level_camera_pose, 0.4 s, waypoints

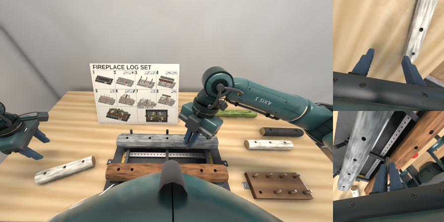R 73 361 208, -22 95 -23, 70 -1 -71, 6. L -464 427 222, 0 100 1, 27 1 -96, 58. Base. Head 2 46. Camera 528, 0 72 70, 100 0 0
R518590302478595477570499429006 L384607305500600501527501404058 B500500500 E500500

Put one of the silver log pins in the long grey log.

R484590317477595478570500428000 L384607306500600501527501404058
